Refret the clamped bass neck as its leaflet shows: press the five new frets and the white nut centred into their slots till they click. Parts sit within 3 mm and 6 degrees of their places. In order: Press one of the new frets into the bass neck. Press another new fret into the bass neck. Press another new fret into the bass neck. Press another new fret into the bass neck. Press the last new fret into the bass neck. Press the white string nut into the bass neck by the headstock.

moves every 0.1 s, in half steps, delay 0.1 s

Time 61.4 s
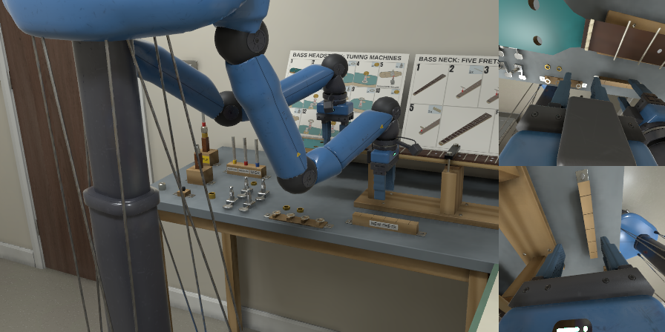C519 R585656641500600500450500413068e522622597 L556633675500600500587500450040e480596660

L491508484
hold
hold
hold
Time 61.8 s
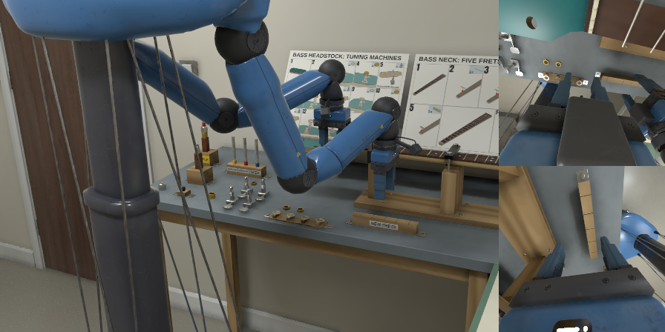C519 R585656641500600500450500413068e522622597 L553635671500600500587500450040e478599658

hold
hold
hold
hold
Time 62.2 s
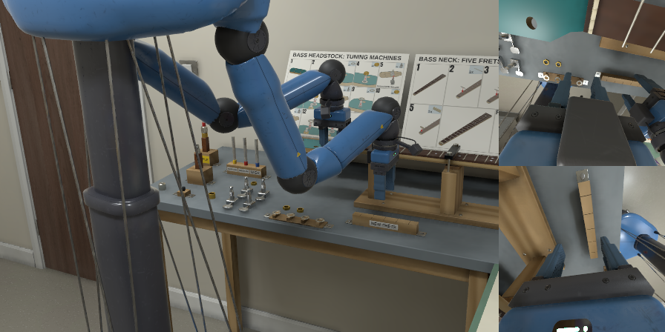C519 R585656641500600500450500413068e522622597 L554635672500600500587500450040e478599658

hold
hold
